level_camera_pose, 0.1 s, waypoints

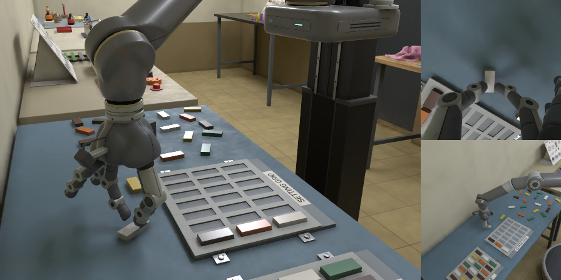R -138 379 619, -1 100 1, -83 -2 56, 14, tips 0 -19 176, 30 125 156, 0 18 178, -30 124 156. Base. Camera 419, 0 37 93, 100 0 0
R465595405499600501417498556014t500500500i500500500m500500500r500500500 B500500500

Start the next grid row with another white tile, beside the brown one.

R465597405499600502418498557003t500506500i500500501m500494500r500500501
